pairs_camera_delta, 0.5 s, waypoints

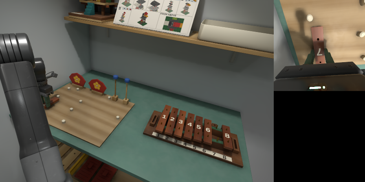R -506 70 913, -9 86 51, 91 27 -30, 33. Base. Camera 606, 9 -85 -51

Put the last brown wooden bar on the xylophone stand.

position x=+81 y=-5 z=-22 rotation rx=-1.0 ry=+10.6 rz=+6.6 grip=-33
